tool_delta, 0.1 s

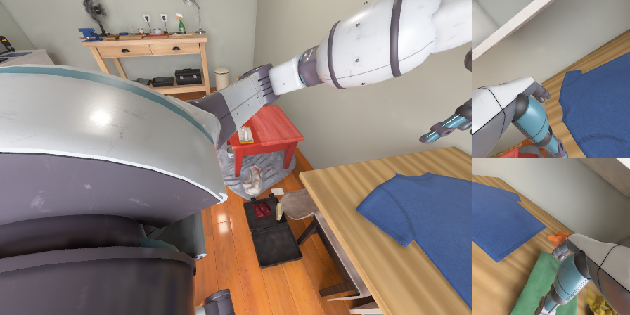R 499 302 -302, 0 100 0, 97 0 26, 119, tips 21 -14 152, 30 130 154, 6 130 155. L 490 209 293, 0 100 0, -97 0 -26, 119, tips 22 14 152, 30 -130 154, 6 -130 154. Base. Head 75 45. Camera 1230, 0 71 71, 100 0 0

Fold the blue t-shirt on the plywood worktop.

R501500500500500500500 L499500500500500500500 B488533470 E499500
